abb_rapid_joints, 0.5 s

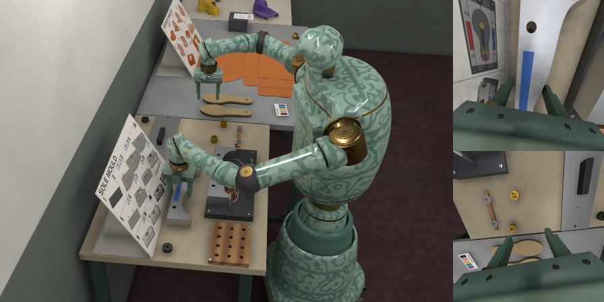R joints 75 72 -58 113 130 -125 -3, 434 -380 169, 0 0 -100, 100 -10 0, 65. L joints 78 7 -75 60 100 -109 -24, 577 44 33, 0 0 -100, -94 33 0, 59. Torso joints 286. Base. Camera 632 1392 1262, -13 -78 -61, -99 13 4
T_ROB_R: MoveAbsJ [74.5,72.5,-58.0,112.9,129.9,-124.5,-2.9], vmax, fine, tool0;
T_ROB_R: g_MoveTo 65.1;
T_ROB_L: MoveAbsJ [78.2,6.6,-75.3,59.8,100.4,-108.5,-23.8], vmax, fine, tool0;
T_ROB_L: g_MoveTo 59.4;
Set_torso [285.6];
Set_base [0.0,0.0,0.0];

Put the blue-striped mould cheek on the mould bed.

T_ROB_L: MoveAbsJ [76.8,6.2,-75.4,58.4,98.3,-106.4,-25.6], vmax, fine, tool0;
Set_base [0.2,-0.1,0.0];
